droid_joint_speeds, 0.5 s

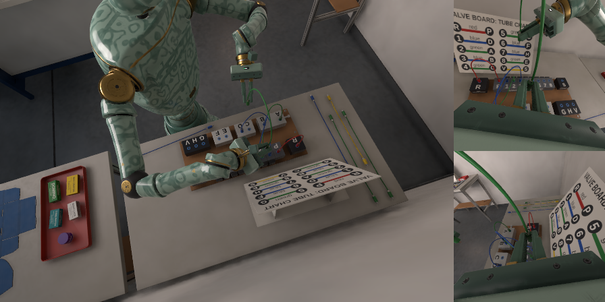R joints 64 54 -47 101 -104 62 -37, 580 -193 1108, 49 70 -52, 81 -58 -1, 12. L joints 69 31 -61 125 -144 70 5, 449 -42 1111, 39 -77 -51, -89 -46 0, 12. Torso joints 341. Base. Camera 606 -455 1801, -20 27 -94, 91 41 -7

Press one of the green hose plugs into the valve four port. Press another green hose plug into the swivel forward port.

[0.00, 0.00, 0.00, 0.00, 0.00, 0.00, 0.00, 1.00, 0.00, 0.00, 0.00, 0.00, 0.00, 0.00, 0.00, 1.00, 0.000, -0.046, -0.032, 0.000]
